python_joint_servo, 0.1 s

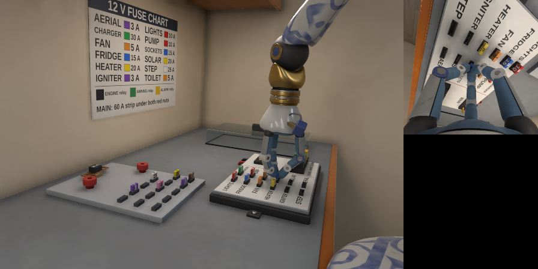R joints 27 17 4 121 -2 41 -37, 403 -154 45, 0 0 -100, 97 26 0, 0, tips 0 -9 145, 4 5 143, -5 5 144. Torso joints 504. Base. Camera 145 435 254, 61 -76 -21, -77 -63 5
arm.servo_j([0.479, 0.301, 0.066, 2.119, -0.035, 0.720, -0.649])
arm.gripper.move(0.000)
arm.move_thumb(0.000, -0.009, 0.145)
arm.move_index(0.004, 0.005, 0.143)
arm.move_middle(-0.005, 0.005, 0.144)
torso.move(0.504)
base.move(0.000, 0.000, 0.000)

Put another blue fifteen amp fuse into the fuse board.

arm.servo_j([0.478, 0.322, 0.065, 2.123, -0.037, 0.697, -0.647])
arm.gripper.move(0.042)
arm.move_thumb(0.000, 0.022, 0.120)
arm.move_index(-0.028, -0.016, 0.109)
arm.move_middle(0.030, -0.017, 0.107)
